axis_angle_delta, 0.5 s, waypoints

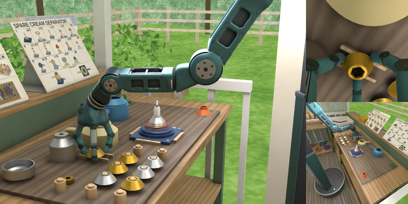R 555 -151 31, 0 0 -100, -86 51 0, 55, tips 0 -35 153, 32 18 153, -32 18 152. Base. Camera 546 991 491, -14 -96 -26, -99 15 0

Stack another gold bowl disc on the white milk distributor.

position: -1.4 -1.0 4.1; gripper: 4.0; thumb: 0.0 0.2 -0.1; index: -0.3 -0.2 -0.1; middle: 0.2 -0.1 -0.1
base: 0.0 0.0 0.0
